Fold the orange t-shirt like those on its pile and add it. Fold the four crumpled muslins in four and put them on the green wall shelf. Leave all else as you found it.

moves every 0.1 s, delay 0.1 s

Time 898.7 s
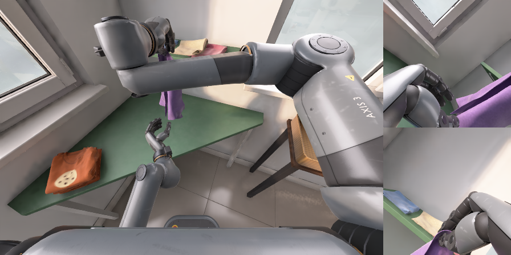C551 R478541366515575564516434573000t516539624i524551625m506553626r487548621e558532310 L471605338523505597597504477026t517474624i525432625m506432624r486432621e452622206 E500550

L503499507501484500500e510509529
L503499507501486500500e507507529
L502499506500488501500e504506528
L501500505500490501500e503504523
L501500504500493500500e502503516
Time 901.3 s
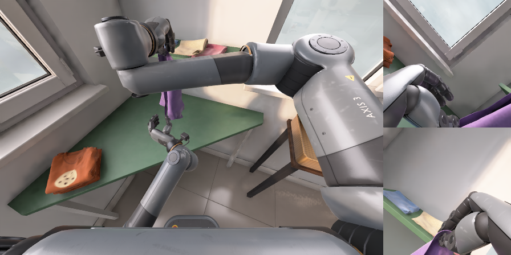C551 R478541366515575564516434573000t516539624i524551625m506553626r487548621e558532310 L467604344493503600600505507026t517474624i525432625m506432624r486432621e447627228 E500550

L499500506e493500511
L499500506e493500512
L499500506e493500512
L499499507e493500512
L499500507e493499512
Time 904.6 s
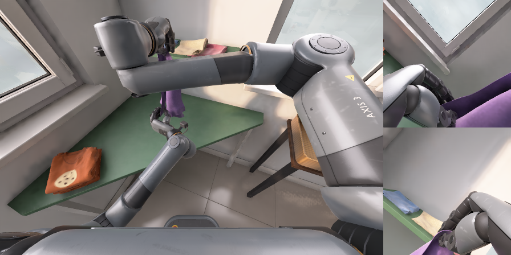C551 R478541366515575564516434573000t516539624i524551625m506553626r487548621e558532310 L466605356492504600600506508007t517465624i524443625m506440624r486441621e437625247 E500550

Lt500495499i499506499m500505500r501506500
L502500500t500495500i499506500m500505500r501506500e497498503
L501500499m500505500r501506500e494497505
Lt500495500i499506499m500505500r501506500e495498504
Lt501492499m500505500
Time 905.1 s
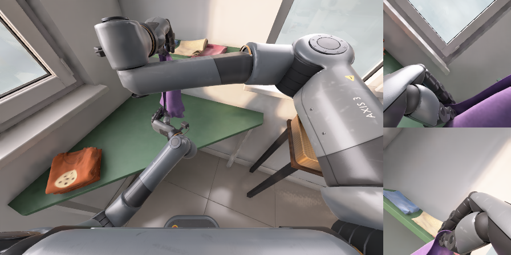C551 R478542366515575564516434573000t516539624i524551625m506553626r487548621e558532310 L467605356492504600600506508000t516462625i524447626m506447625r487450622e436625248 E500550

Lt501496499i500504499
Lt502484495i499510497m500504498
Lt503474489i499517493m500508495
Lt505466484i498521490m500510494
hold
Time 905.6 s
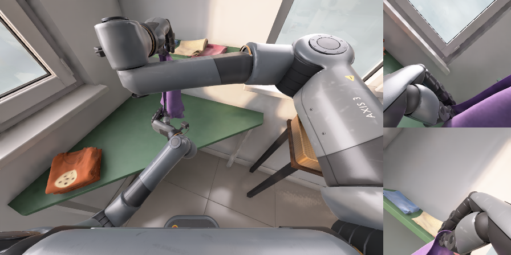C551 R478541366515575564516434573000t516539624i524551625m506553626r487548621e558532310 L467605356492504600600506508000t515460624i524447626m506449625r487453621e436625248 E500550

Lm500509495
hold
hold
hold
hold
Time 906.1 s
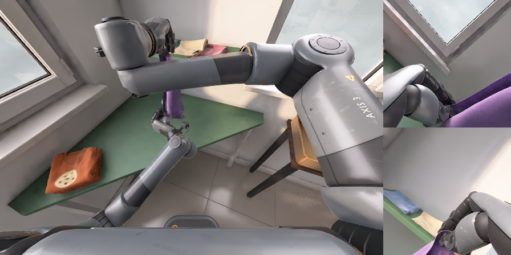C551 R478542366515575564516434573000t516539624i524551625m506553626r487548621e558532310 L467605356492504600600506508000t515460624i524447626m506449625r487453621e436625248 E500550

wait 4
Re499505501
R499499500e497525505
R499499500500500501500e492538506
Re491544505
Re488544502 Le500500500
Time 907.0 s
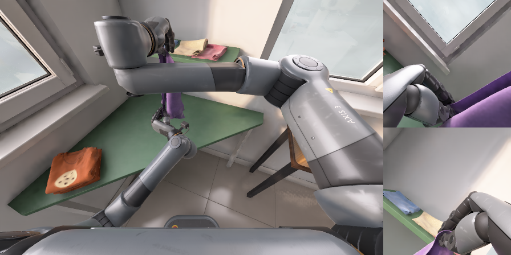C551 R478541366514576564517435574000t516539624i524551625m506553626r487548621e555546312 L467605356492504600600506507000t515460624i524447626m506449625r487453621e436625248 E500550

R500499500e485543498
R500499499501500500500e482540496
R500499500e482538493
Re479538490
R501499500e479531489 L500499500500501500500
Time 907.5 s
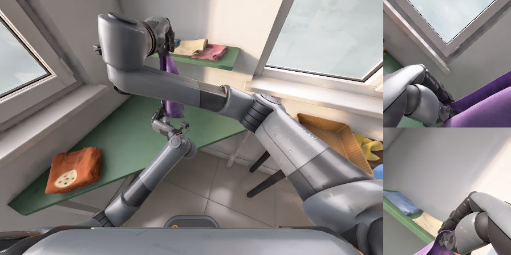C551 R478541366514576564516435574000t516539624i524551625m506553626r487548621e546567309 L467605356492504600600506508000t515460624i524447626m506449625r487453621e436625248 E500550

Re488518493 L500500500500502500500
L499500500500504500500
L498499500501507500500
R500500499500500501500 L497499501501510500500
L495499501501512500500
